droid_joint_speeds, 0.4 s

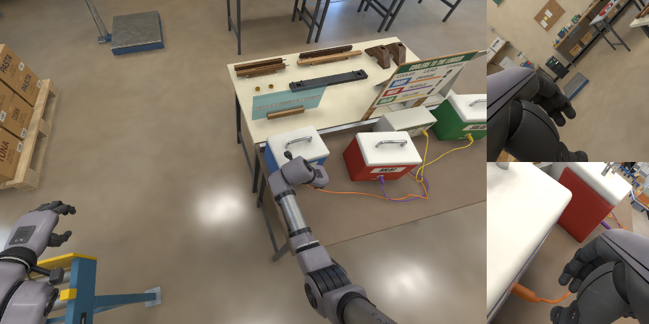R joints 17 -2 73 -39 -86 92, 512 -358 881, 8 0 -100, 3 -100 0, 26, tips 15 26 124, 22 67 125, 5 67 126, -11 40 66, -27 38 60. L joints -12 46 126 20 -50 20, 490 394 1075, 38 8 -92, -92 17 -36, 40, tips 15 -19 124, 23 -75 126, 5 -74 125, -13 -75 122, -34 -75 110. Torso joints 563. Base. Head -15 60. Camera 224 -17 1659, 48 -13 -87, -26 -97 0

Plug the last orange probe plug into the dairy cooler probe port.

[-0.23, 0.00, 0.44, 0.00, -0.16, -0.14, 0.74, 0.000, 0.000, 0.000, 0.000, -0.003, 0.000, 0.000, 0.000, 0.000, 0.000, 0.000, 0.000, 0.000, 0.000, 0.000, 0.01, 0.00, 0.00, 0.00, 0.00, -0.01, 0.58, 0.000, 0.000, 0.000, 0.000, 0.000, 0.000, 0.000, 0.000, 0.000, 0.000, 0.000, 0.000, 0.000, 0.000, 0.000, 0.000, -0.001, 0.000, -0.002, 0.00, 0.00]
